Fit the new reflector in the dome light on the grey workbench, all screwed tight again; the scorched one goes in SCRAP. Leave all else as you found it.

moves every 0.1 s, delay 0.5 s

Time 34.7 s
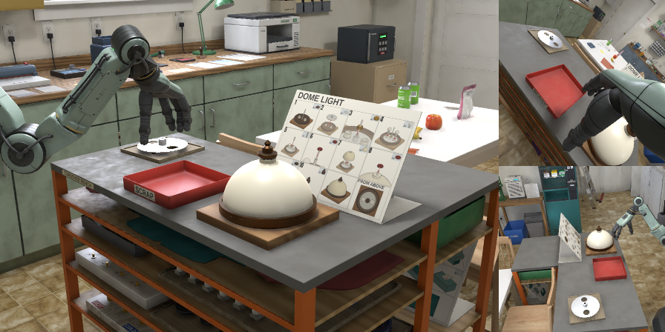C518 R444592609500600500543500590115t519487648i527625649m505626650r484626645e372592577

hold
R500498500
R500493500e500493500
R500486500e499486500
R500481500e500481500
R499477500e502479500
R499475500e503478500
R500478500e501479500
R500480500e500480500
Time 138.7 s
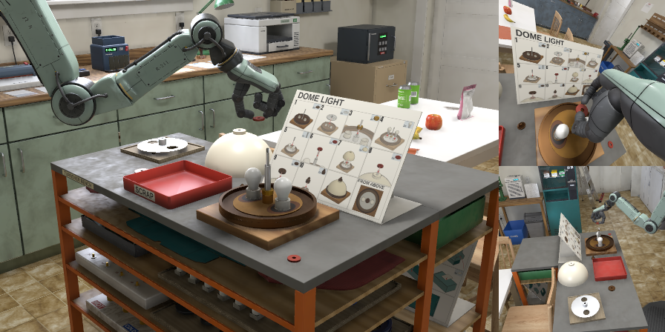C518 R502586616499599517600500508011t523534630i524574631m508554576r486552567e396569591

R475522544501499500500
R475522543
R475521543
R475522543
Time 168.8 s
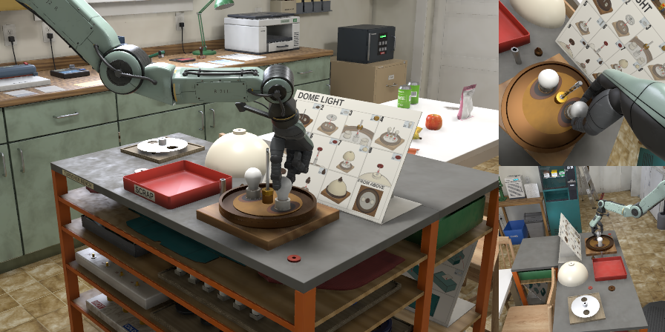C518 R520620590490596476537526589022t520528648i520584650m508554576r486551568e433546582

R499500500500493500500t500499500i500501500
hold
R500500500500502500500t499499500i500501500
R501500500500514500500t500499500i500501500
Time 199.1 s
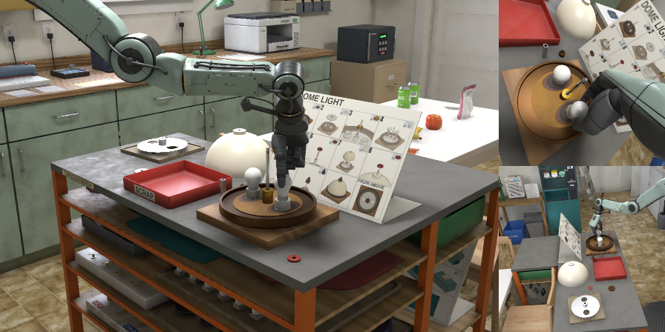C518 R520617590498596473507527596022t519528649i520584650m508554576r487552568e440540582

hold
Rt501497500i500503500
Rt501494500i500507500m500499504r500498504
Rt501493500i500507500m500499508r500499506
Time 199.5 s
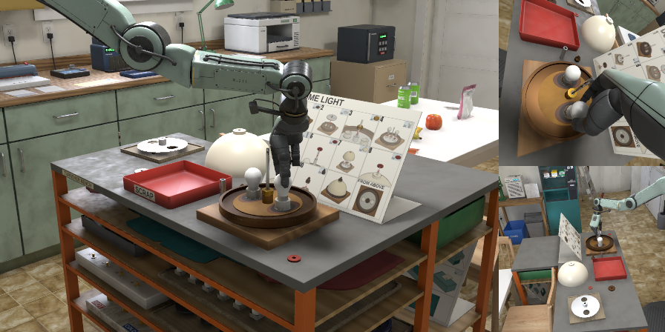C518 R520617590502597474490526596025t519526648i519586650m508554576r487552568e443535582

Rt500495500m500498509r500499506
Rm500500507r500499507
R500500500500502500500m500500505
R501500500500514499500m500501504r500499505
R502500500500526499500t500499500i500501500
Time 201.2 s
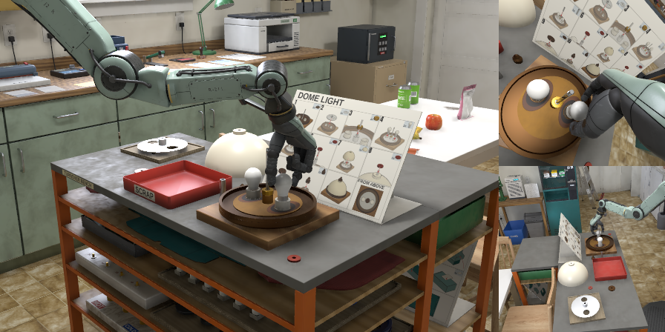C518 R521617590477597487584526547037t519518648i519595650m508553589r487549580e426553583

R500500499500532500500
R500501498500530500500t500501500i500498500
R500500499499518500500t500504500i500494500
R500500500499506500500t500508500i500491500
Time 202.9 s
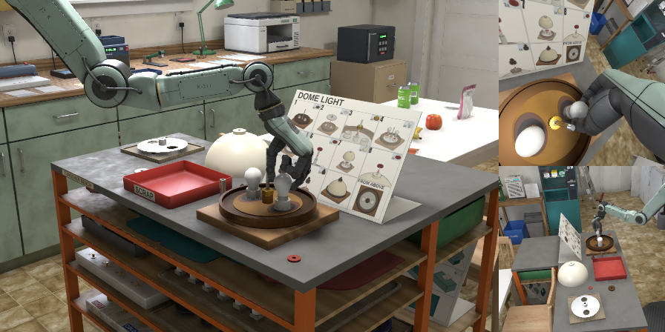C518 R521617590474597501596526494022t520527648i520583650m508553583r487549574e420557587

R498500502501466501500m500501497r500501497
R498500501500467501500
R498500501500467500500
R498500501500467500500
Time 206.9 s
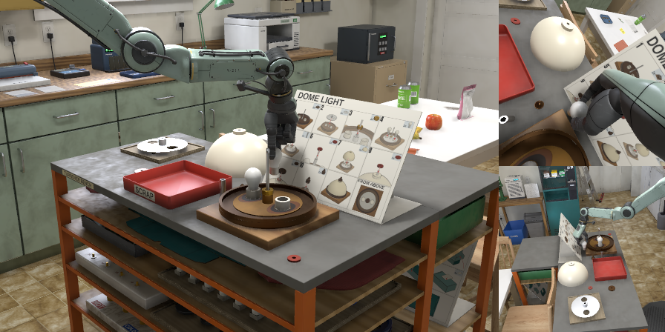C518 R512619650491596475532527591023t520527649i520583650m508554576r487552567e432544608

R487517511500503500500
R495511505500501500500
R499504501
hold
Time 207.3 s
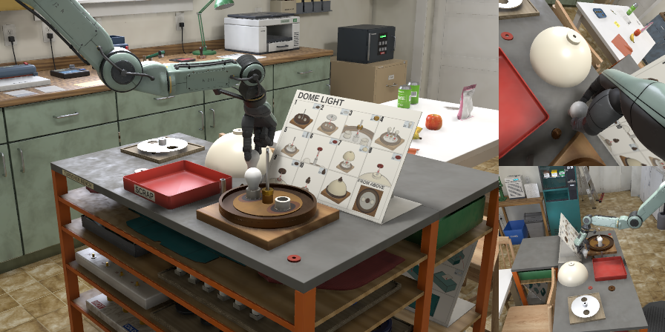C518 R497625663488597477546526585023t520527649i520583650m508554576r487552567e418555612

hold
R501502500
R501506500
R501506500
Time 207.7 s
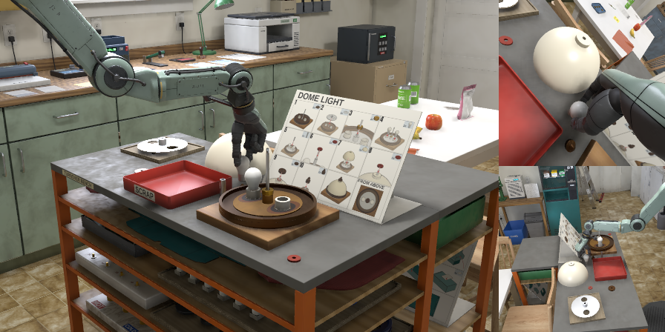C518 R495629665487596477547526584023t520527649i520583650m508554576r487552567e415556613

R501505500t500509498i501491498
Rt500503500i500497500
Rt500499500i500501500
hold
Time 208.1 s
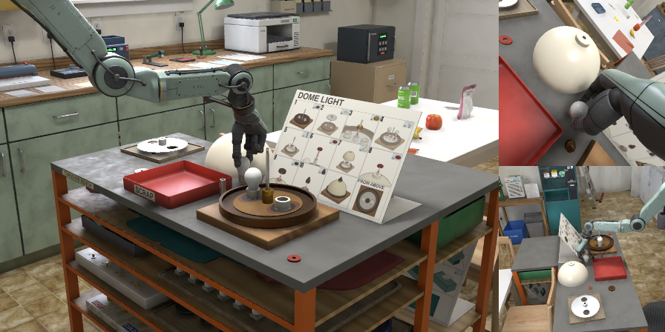C518 R495631665487596477547526584023t520527649i520583650m508554576r487552567e416556613

Rt500499500i500501500
Rt500499500
Rt500497500i500503500
Rt500494500i500507500m500499504r500499504
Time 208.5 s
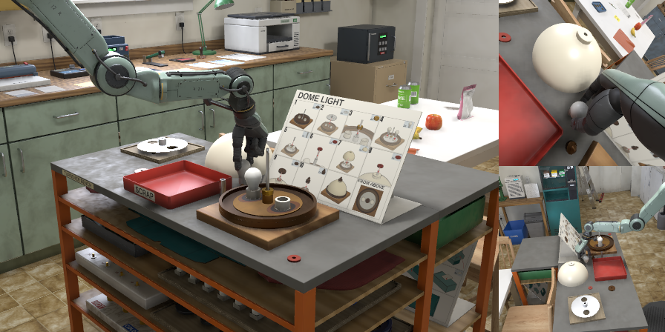C518 R495632665487596477547526584025t520525649i520585650m508554576r487552567e416556613

Ri500508500m500499508r500498506
Rm500498509r500499506
Ri500502500m500500507r500499507
Rm500500506r500499506
Rr500498505
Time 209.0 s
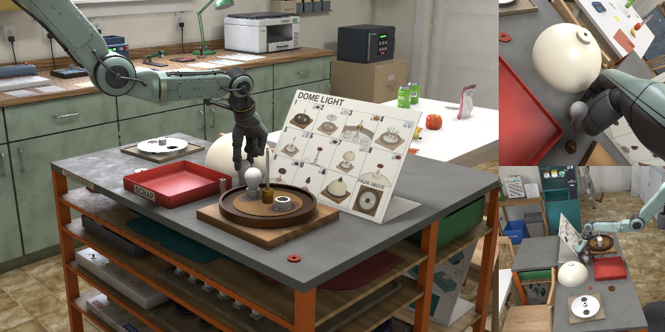C518 R495632665487596477547526584029t520523649i520588650m508554577r487551568e416556613

Rr500499503
hold
hold
R500486499
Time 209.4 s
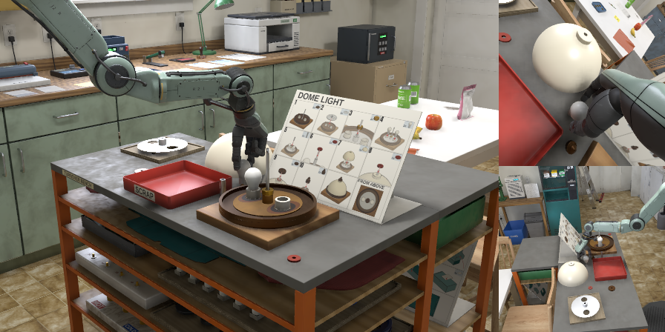C518 R495632665487596477547526584035t520519649i520593650m508552586r487550575e416556613

R500472497500501500500
R501470492499505499500
R501476486496509497500
R502483483494512496500
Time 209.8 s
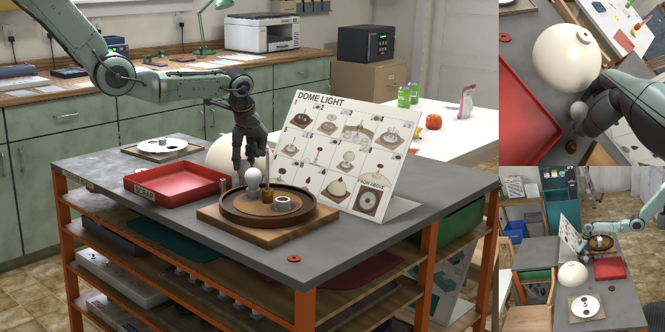C518 R495631665487596477547526584035t520519649i520593650m508552589r487548579e416556613

R502489482493514495500
R502493480493515495500
R503494479492515495500
R503494478492515495500
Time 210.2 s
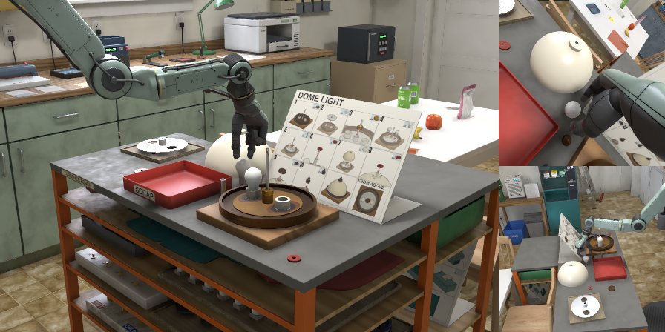C518 R496619661489596475556527578035t520519649i520593650m508552589r487548579e413558611

R502494478492515494500
R502494478492515494500
R503494479493515494500
R503494479493515494500
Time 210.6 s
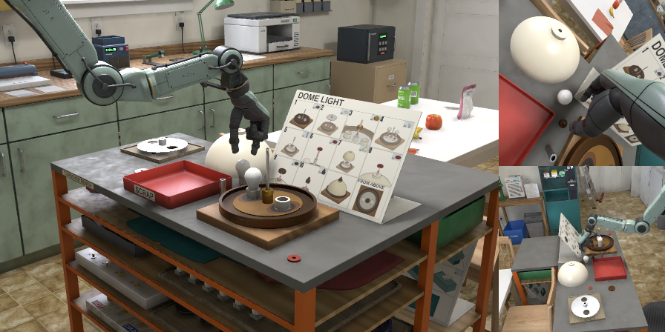C518 R497616651490594468575529560035t520519649i520593650m508552589r487548579e408561610

R503495478492515495500
R503495478492515495500
R503494478492514494500
R503494478492514494500
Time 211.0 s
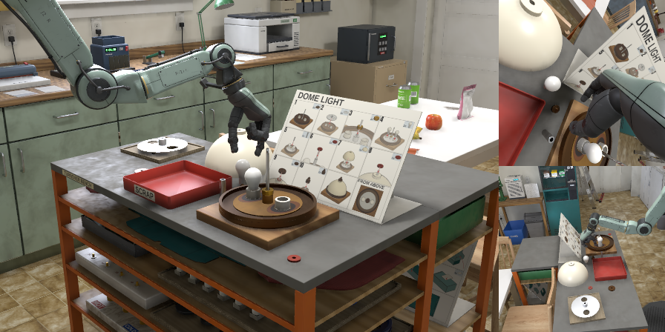C518 R498613642490592461587527541035t520519649i520593650m508552589r487548579e404563609

R503494478492515495500
R504494479493515495500
R504495479493515494500
R503495478492515494500
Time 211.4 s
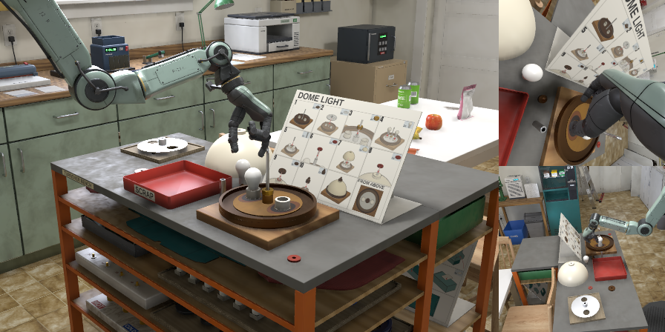C518 R500610632488588454596522517035t520519649i520593650m508552589r487548579e404564609

R503494478492515494500
R504494478492515495500
R504495479493514495500
R503503484495510496500
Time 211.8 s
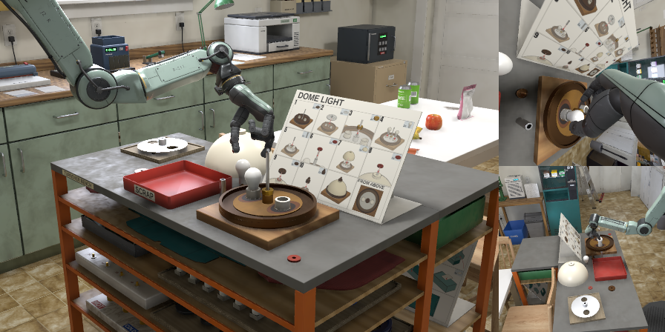C518 R501608622484584449599514491035t520519649i520593650m508552589r487548579e405563610

R501510490496506498500
R500508496498503499500
hold
R500500500
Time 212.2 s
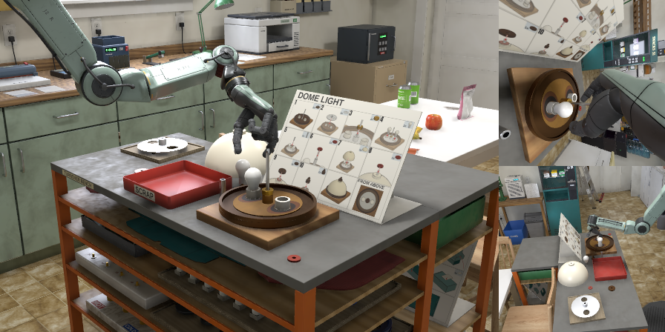C518 R502605612478580444595503468035t520519649i520593650m508552589r487548579e409561611

hold
hold
hold
hold
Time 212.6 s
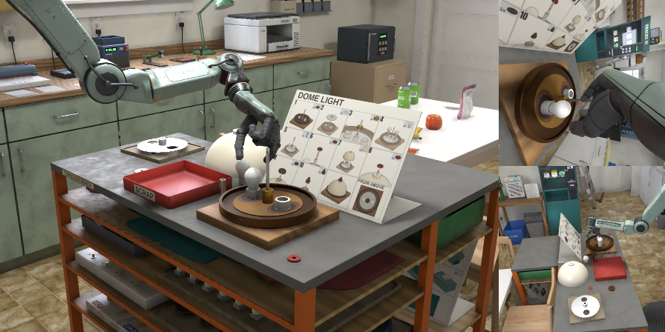C518 R503608609477579443593500462035t520519649i520593650m508552589r487548579e410560611

R500513500
R500526500
R500528500
R500524501
R500514501
R500504500
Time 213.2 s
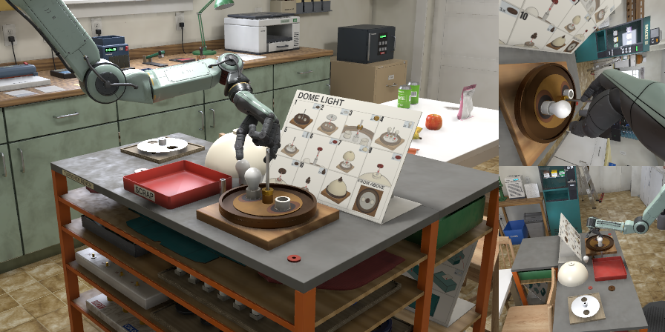C518 R503609609477579443593500462035t520519649i520593650m508552589r487548579e410560611

hold
Rt500502500i500498500
Rt500506500i500495500
Rt499509500i500491500
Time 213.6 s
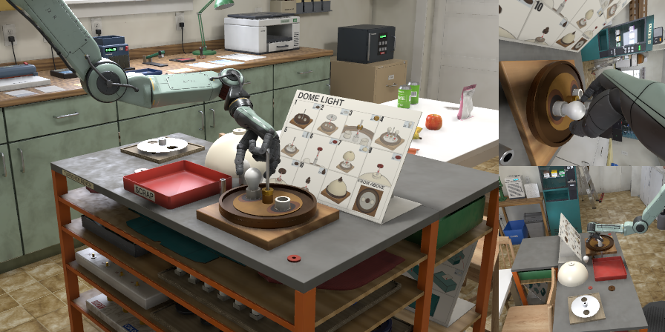C518 R503620609476578443593501462035t520519649i520593650m508552589r487548579e411559612

Rt499511500i500489500
Rt500502499i500497499
Rt501508498i501492498m500500498r500500498
Rt501516496i502484496m500500496r500500496
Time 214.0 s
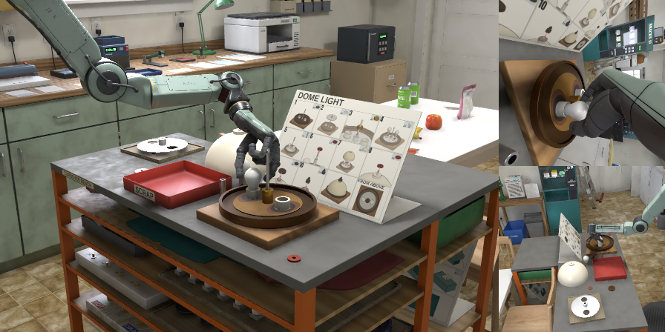C518 R503620609477579443593500462034t520519649i520592650m508552589r487548579e411559612

Rt502520495i503480495
Rm500500496r500500496
Rt502521495i503480495m500500496r500500497
Rm500500496r500500497
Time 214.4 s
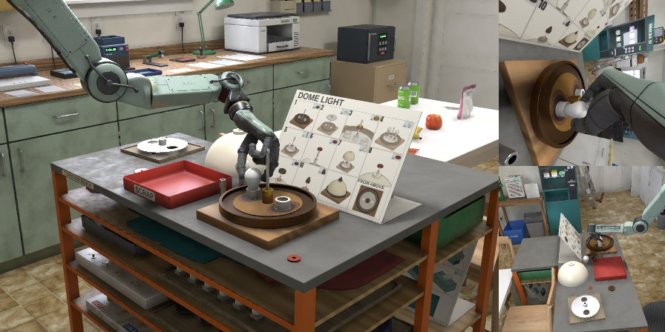C518 R503620609477579443593500462024t520526648i520585650m508552588r487548579e411559612

Rm500500496r500501497
hold
R500500501500498500500m500500496r500501497
R499500501500487500500
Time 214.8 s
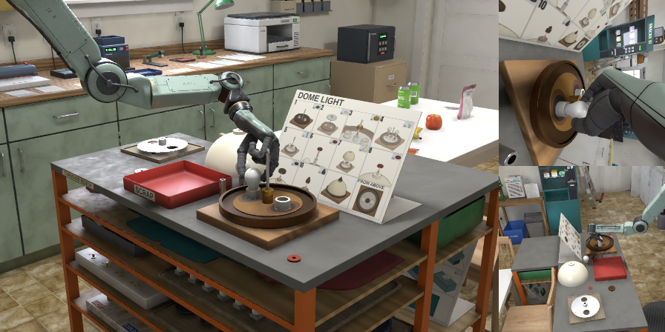C518 R503620609477579443593500462022t520527648i520584649m508553584r487549574e411559612

R497500501500475500500m500501497r500501497
R495500501500469500500
R495501500500467500500
R496501500500467500500t498520496i503479495m500501499r500501499
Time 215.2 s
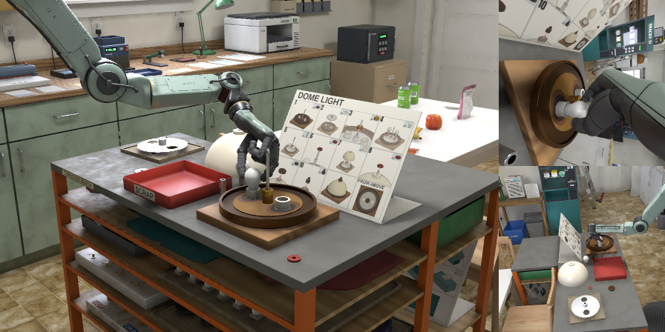C518 R503620609479579442594500466022t520527648i520584649m508553578r487550570e410560611

R496501499500467500500
R496501499501470499500
R496501498501474499500
R497501498500476500500
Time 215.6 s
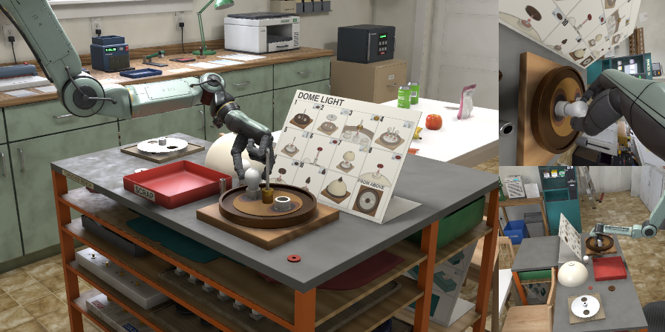C518 R502620610503579438600501506022t522528648i520584650m508554576r487551568e393569602

R498501498500478500500
R498501497500480500500
R498501497500481500500
R498501497500481501500
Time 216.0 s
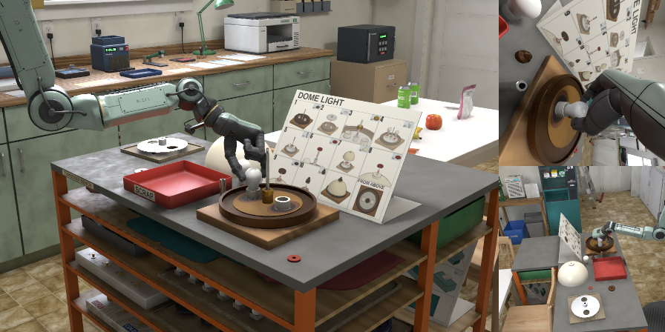C518 R502620610532579448585500553023t520527649i520584650m508554576r487551567e379573593

R498501497500481501500
R499501497500481500500
R499501497500479501500
R499501497500478501500
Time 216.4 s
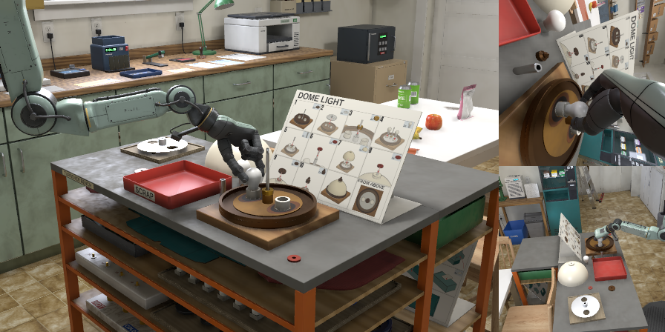C518 R501620610546578458567500574023t520527649i520583650m508554576r487551567e374574590

R499501496500477501500
R499501496500474501500
R500501496500471501500
R500501495500469501500
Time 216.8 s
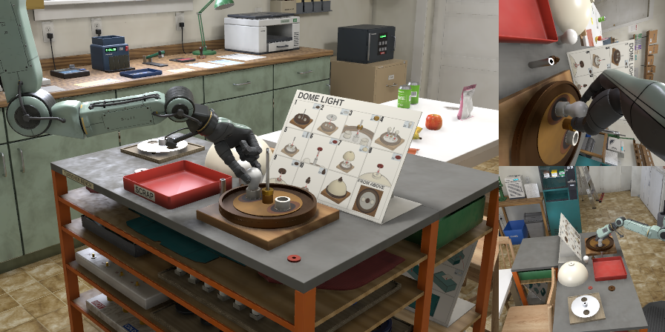C518 R501620609556578474541500591023t520527649i520584650m508554576r487551567e374574588

R501501495500469502500t499519495i503482495
R501501497500478502500t499508498i501492498
R501500499500491501500t500499500i500500501
R500500500499498501500i500501500
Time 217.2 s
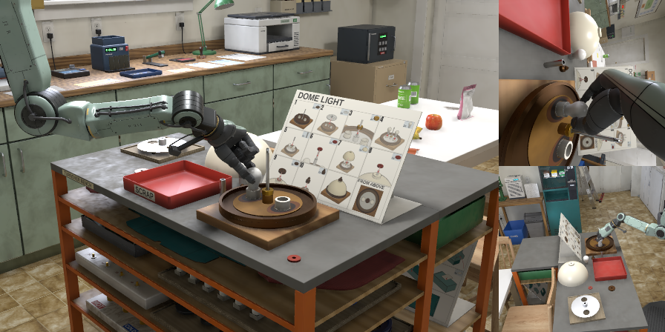C518 R501620609562578498503500600023t520527649i520584650m508554576r487551567e383572586

Rt500499500
Rt500499500i500500499
Rt500499500i500502500
Rt500495500i500506500m500499502r500499502
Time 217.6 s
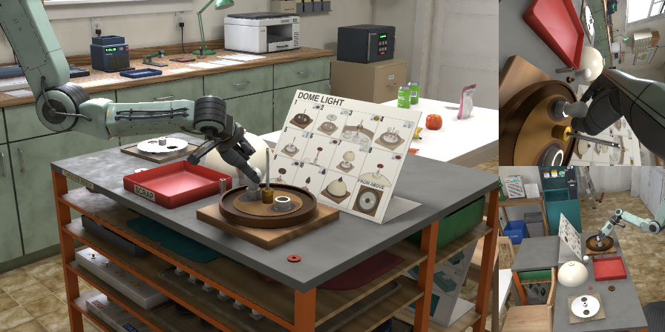C518 R501620608560578518471500596025t520526649i520585650m508554576r487551567e394569583

Rt500492500i500509500m500499506r500498506
R500500500t500494500i500506500m500499507
Rt500497500m500500507r500499507
Rm499500507r500499506
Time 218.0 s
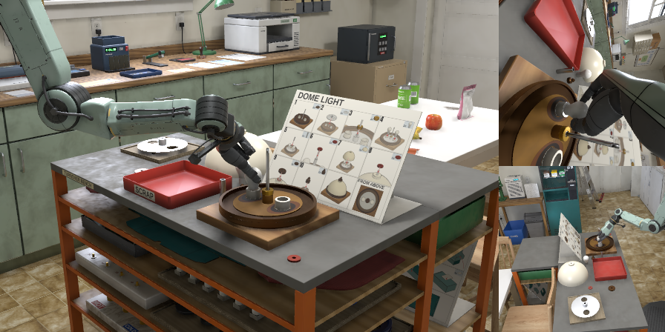C518 R501620608559579518471500596026t520525649i520586650m508554576r487551567e395569583

Rt500501500m499499506r500499506
Rm500499505
hold
hold
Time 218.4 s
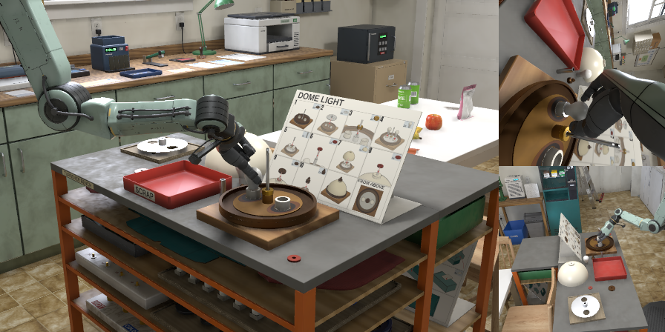C518 R501620608559579518471500596036t520518649i519594650m508553584r487549575e395569583

R499501502500513500500
R499501504500527500500t500498500i500501500
R498500505500532500500
R499498505500531499500
R500499504500528499500i500501500
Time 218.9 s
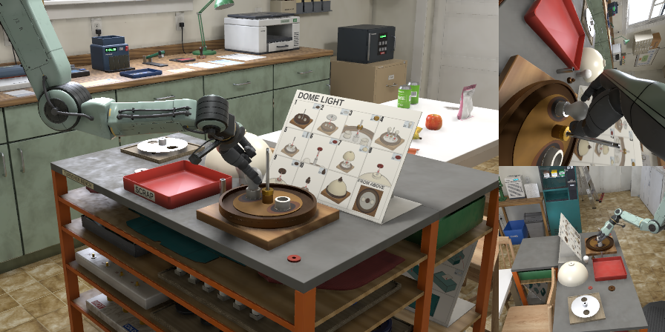C518 R501620608559579518471500596035t520519649i520594650m508552590r487548580e395569583

R501500503500525499500
R502500503500523499500
R501499503500522499500
R500499504500520499500
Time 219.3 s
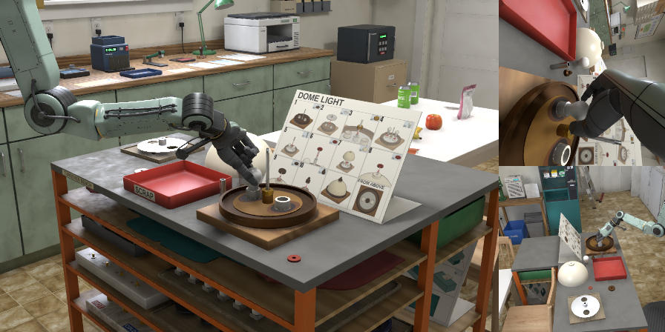C518 R501620609560580494509500600037t520518649i520594650m508552590r487548580e380573587

R501499504500519499500
R502499503499519499500
R503500502499519499500
R503500502500520499500
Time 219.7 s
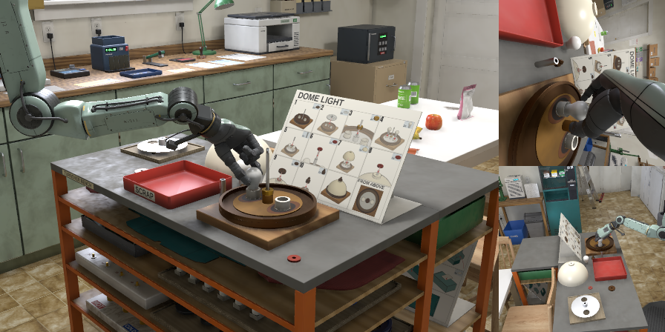C518 R501620609554580472546501589037t520517649i520595650m508552590r487548580e374574589

R502500502500521500500
R502499502500522500500
R503499502500523500500
R503500502499527500500
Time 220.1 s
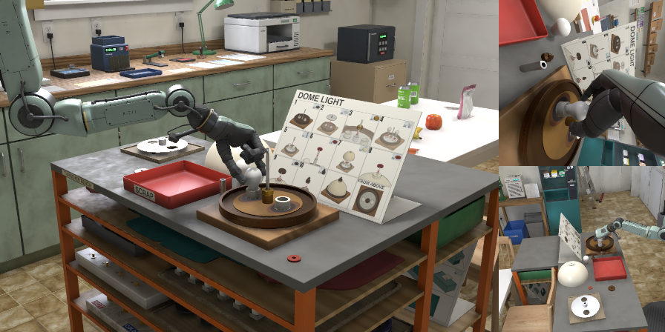C518 R501620609543579457570501571037t520517649i520595650m508552590r487548580e375574590

R504500501499530500500t500501500i500499500
R505500501500532500500t500503500i500497500
R505500501500532500500t500501500i500499500
R504500500500531501500t500504500i500497500
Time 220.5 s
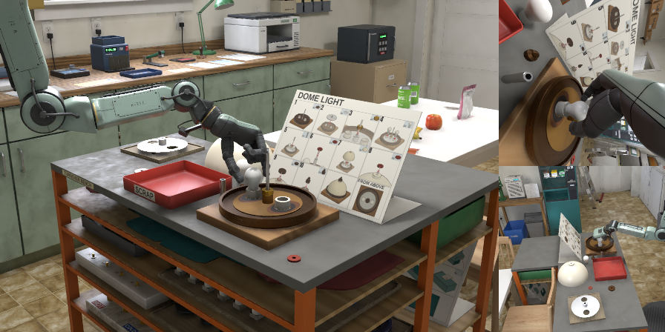C518 R502620610527579445590500544037t520517649i520595650m508552590r487548580e381572595

R504500499500530501500t500506500i500494500
R503499500500522501500t499510500i500491500
R501499500500509501500t500511500i501489500
Rt500501500i500499500
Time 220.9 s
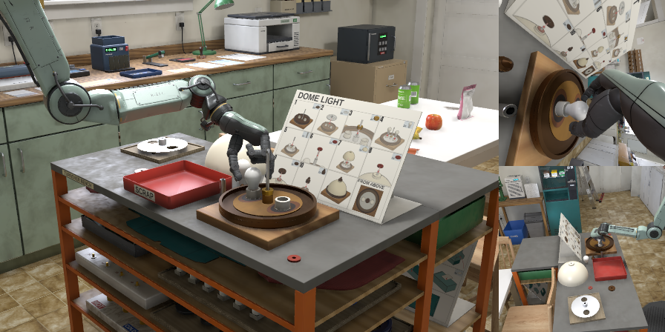C518 R503620609496579439600499493035t520519649i520593650m508552590r487548580e397567605

Rt501504499i501497499m500500497r500500498
R499500500500492500500t501509498i501492498m500499496r500500496
R498501501500479500500t500510498i501491498
R496501501500471500500t500513497i501489498m500500496r500500496
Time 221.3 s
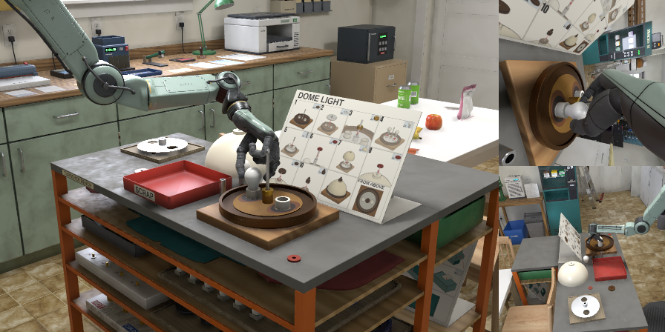C518 R503620610477579443593500463026t519524649i520587650m508552590r487548580e411559612

R495501500500468500500t501514497m500500496r500500497
R495501499500467500500i501489498m500500496r500500497
R495501499500468500500m500500496r500501497
R496501498501470500500t500512498m500500496r500501497
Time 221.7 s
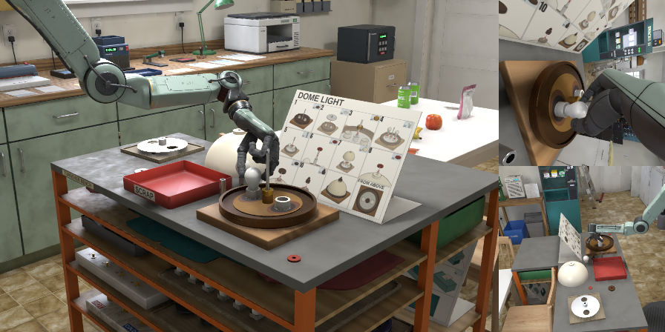C518 R503620610486579440597500477023t519526649i520583649m508551586r487548576e404563609

R497501498501473500500
R497501498500475500500m500501497r500501497
R497501498500477500500
R498501498500479500500
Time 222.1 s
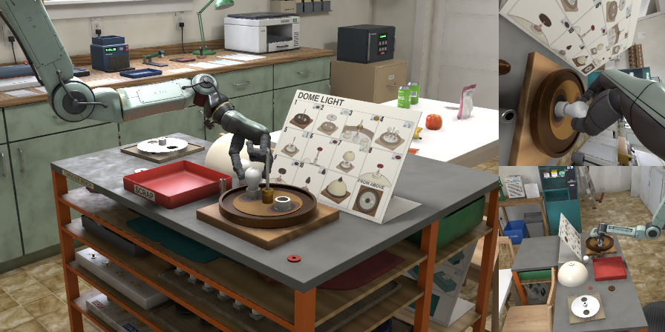C518 R502620610512579439598500519022t520527648i520584650m508552582r487548573e386571598

R498501498500479500500i502488498m500501498r500501498
R498501497501480500500
R498501497501481500500
R499501497500481500500
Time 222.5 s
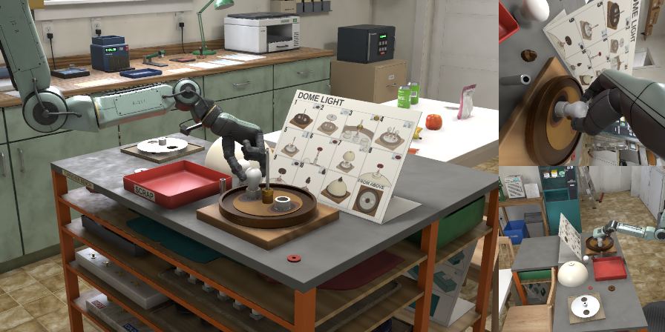C518 R501620610534579449583501556022t520527648i520584650m508552578r487550570e376573592

R499501497500480501500
R499501497500478501500
R499501497500477501500
R500501497500476501500
